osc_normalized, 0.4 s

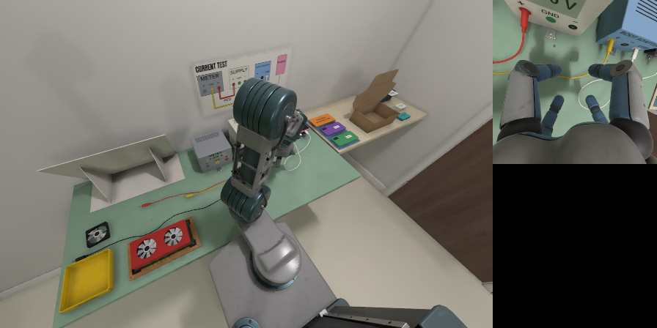R 444 -267 101, 35 -18 -92, -54 -84 -4, 71, tips 0 -45 157, 45 0 157, 0 45 158, -45 0 157. Base. Head -28 51. Camera 7 128 736, 55 -29 -78, -46 -89 0

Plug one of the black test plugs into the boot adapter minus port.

[-0.070, 0.481, 0.001, 0.137, 0.133, -0.386, 0.12, 0.000, 0.000, 0.000, 0.000, 0.000, 0.000, 0.000, 0.000, 0.000, 0.000, 0.000, 0.000, 0.000, 0.000, 0.000, 0.000, 0.000]
